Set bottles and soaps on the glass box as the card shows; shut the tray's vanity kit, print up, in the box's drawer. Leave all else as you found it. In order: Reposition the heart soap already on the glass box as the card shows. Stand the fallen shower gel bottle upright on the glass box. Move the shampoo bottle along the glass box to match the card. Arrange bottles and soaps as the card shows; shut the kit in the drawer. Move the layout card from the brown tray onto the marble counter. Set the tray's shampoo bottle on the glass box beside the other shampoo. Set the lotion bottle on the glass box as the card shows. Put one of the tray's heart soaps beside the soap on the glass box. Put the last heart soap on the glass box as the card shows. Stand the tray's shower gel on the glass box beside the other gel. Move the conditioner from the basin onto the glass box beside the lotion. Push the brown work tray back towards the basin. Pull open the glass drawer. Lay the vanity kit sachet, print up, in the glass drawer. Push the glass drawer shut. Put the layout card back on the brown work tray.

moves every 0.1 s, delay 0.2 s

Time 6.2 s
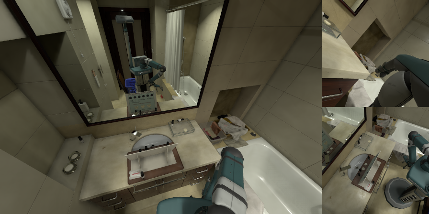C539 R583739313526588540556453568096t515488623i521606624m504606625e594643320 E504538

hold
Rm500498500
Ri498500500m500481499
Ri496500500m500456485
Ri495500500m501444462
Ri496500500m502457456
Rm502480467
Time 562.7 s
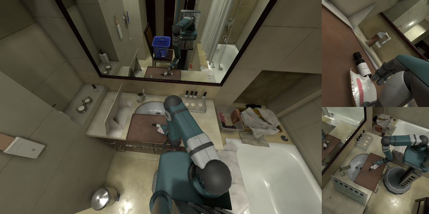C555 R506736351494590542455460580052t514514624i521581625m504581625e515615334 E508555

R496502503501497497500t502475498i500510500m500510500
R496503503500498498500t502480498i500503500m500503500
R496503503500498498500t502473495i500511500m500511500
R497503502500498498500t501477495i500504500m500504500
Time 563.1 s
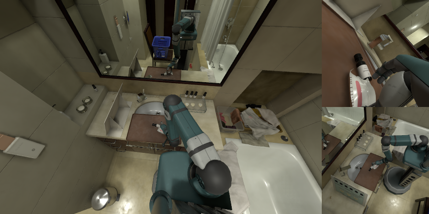C555 R504736352497590543449462577067t516505625i521588626m504588625e514613333 E508555

R496503501500498498500t501473493i500510500m500510500
R496504501500497497500t501476492i500507500m500510500
R495503501499497496500t502478491i500507500
R495503500499497496500i500506499m500507500
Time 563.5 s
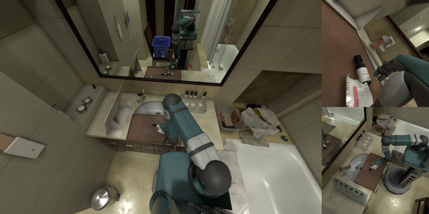C555 R503735354499591542446464576091t515490623i521597626m504596625e513611333 E508555

R495502501499497497500t503489494i500505498m500505499
R495501502499497497500t503497498m500503500
R495502503499497497500t504497500i500506497m500506498
R496503503500498497500t500509505i500506497m500502499
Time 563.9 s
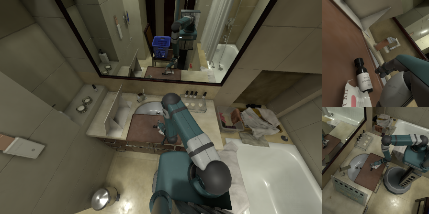C555 R501736354503592540441469575096t517472615i521603625m504606625e512609332 E508555

R496504504499498498500t498506502i500514493m500507495
R495505505499498498500t496506501i500509496m500503498
R494504505500498498500t497502499i500511494m500509495
R494503504500498498500t495500497i500508494
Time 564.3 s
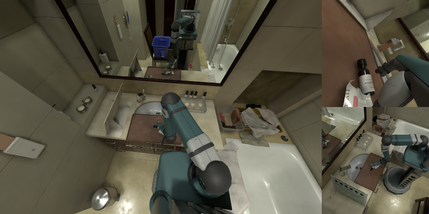C555 R500737356506592538437473573096t516476618i521608623m504611622e511608332 E508555

R495503503499498498500
R497503501496499498500t499498497
R499503501495499497500t503499499
R499503501494499497500t505499501
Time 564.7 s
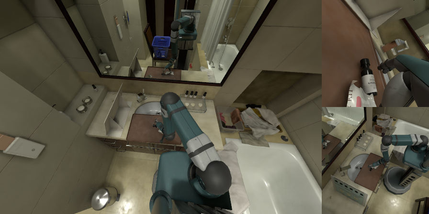C555 R498738357508593537434477572096t511477615i521616618m504618619e511607331 E508555

R499505501494500497500
R499506500494500497500
R500506500494500497500
R499505501494500497500m500498501
